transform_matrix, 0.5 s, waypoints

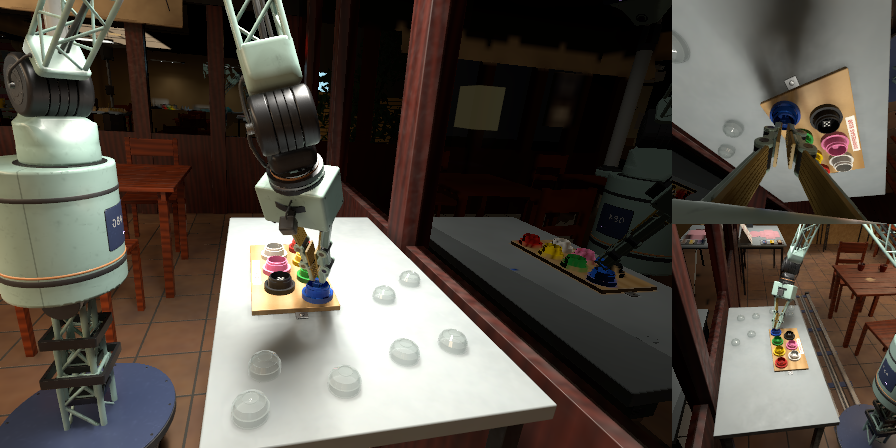R 627 -405 61, 27 40 -88, -83 56 0, 9. Base. Camera 482 -1079 385, 24 92 -31, 97 -23 7
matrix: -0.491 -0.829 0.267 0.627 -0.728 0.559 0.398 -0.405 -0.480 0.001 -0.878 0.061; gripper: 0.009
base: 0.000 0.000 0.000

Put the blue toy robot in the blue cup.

matrix: -0.480 -0.836 0.265 0.629 -0.733 0.548 0.403 -0.405 -0.482 0.000 -0.876 0.053; gripper: 0.007
